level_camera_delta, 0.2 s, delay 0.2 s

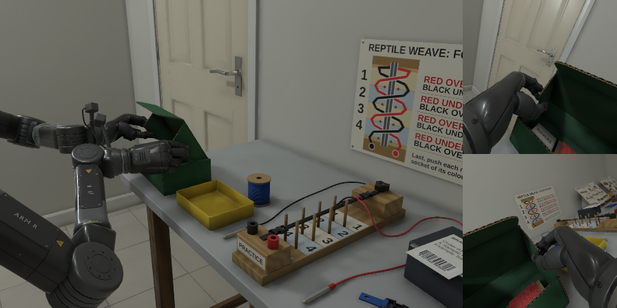R -131 332 925, 56 34 76, 82 -37 -44, 0, tips 20 39 124, 25 57 128, 6 50 123, -10 43 56, -22 42 51. L -238 330 1094, 91 37 18, 5 34 -94, 13, tips 18 -34 124, 24 -65 126, 7 -60 125, -10 -42 59, -22 -41 53. Base. Camera 440, 0 34 94, 100 1 0

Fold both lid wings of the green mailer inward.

R499509502497499501500t490512495i496484495m500499499r500500500l500500500 L506494504495501501499t497501500i500504499m500499500r501502506l501502505 B500500500
